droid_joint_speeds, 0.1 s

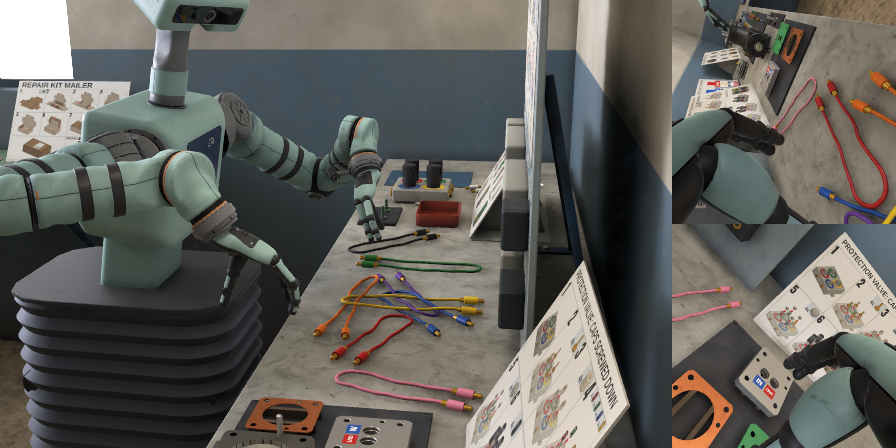R joints -49 79 62 143 95 -74 58, 319 -386 205, 0 0 -100, 100 0 0, 81, tips 13 -10 103, 18 89 104, 3 90 105. L joints 38 50 -20 133 98 -89 -5, 411 114 165, 37 -8 -93, 0 100 -8, 81, tips 13 10 103, 18 -89 104, 3 -90 105. Torso joints 212. Base. Camera 654 -1527 659, -18 94 -28, 98 19 -2

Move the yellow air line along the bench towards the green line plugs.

[0.00, -0.01, 0.06, 0.01, 0.05, -0.03, 0.00, 0.00, 0.000, 0.000, 0.000, 0.000, 0.000, 0.000, 0.000, 0.000, 0.000, -0.02, 0.03, 0.05, 0.05, 0.04, -0.02, 0.02, 0.00, 0.000, 0.000, 0.000, 0.000, 0.000, 0.000, 0.000, 0.000, 0.000, -0.009, 0.000, 0.000, 0.00]
